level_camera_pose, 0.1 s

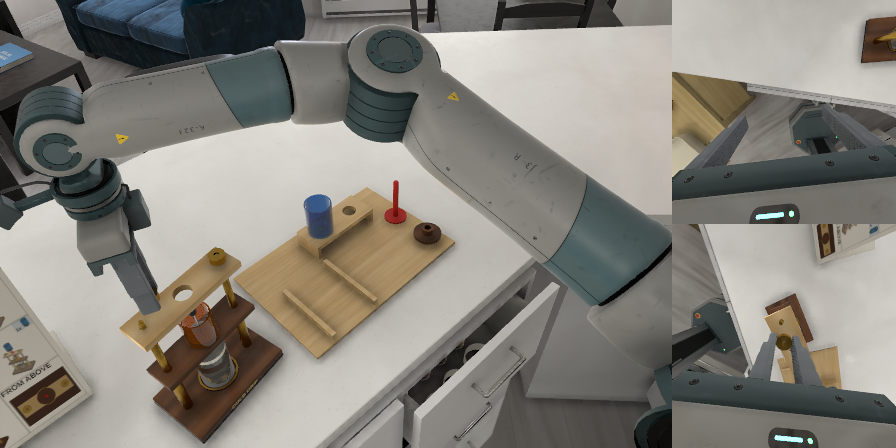R -288 527 424, 1 100 0, -35 0 94, 26. L -374 553 83, 0 100 0, 54 0 84, 128. Base. Camera 829, -5 70 71, 100 7 0
R428632356501600500465500594026 L406638271500600500554500584128 B500500500

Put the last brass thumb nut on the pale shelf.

R423634352500600500461500592016 L407638271500600500554500584128
